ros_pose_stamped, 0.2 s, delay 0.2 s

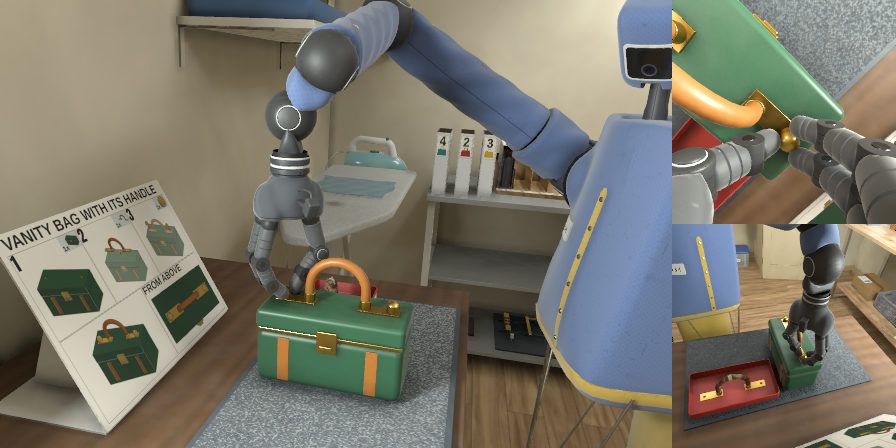R 659 233 161, 0 0 -100, 84 55 0, 7, tips 0 -15 176, 15 14 177, -15 15 177. Camera 497 1051 496, 10 -96 -27, -99 -12 5
pose: {position: {x: 0.6592, y: 0.2333, z: 0.1615}, orientation: {x: -0.476, y: -0.879, z: -0.001, w: 0.002}}
gripper: {position: 0.0069}
thumb: {thumb_x: 0.0000, thumb_y: -0.0146, thumb_z: 0.1760}
index: {index_x: 0.0152, index_y: 0.0142, index_z: 0.1774}
middle: {middle_x: -0.0152, middle_y: 0.0152, middle_z: 0.1775}

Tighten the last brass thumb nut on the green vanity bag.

pose: {position: {x: 0.6596, y: 0.2329, z: 0.1621}, orientation: {x: -0.441, y: -0.898, z: -0.002, w: 0.003}}
gripper: {position: 0.0148}
thumb: {thumb_x: 0.0000, thumb_y: -0.0195, thumb_z: 0.1762}
index: {index_x: 0.0152, index_y: 0.0184, index_z: 0.1776}
middle: {middle_x: -0.0152, middle_y: 0.0193, middle_z: 0.1777}
